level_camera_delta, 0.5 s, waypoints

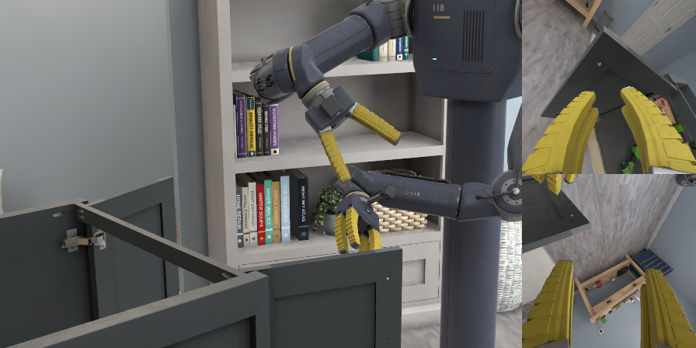R 206 323 1441, 60 73 -33, 80 -58 18, 99. L 188 539 1511, -10 39 -91, -67 -71 -23, 37. Camera 1341, -1 23 97, 100 3 0

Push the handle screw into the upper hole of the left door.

R501500500500500500511 L484474546500499500573
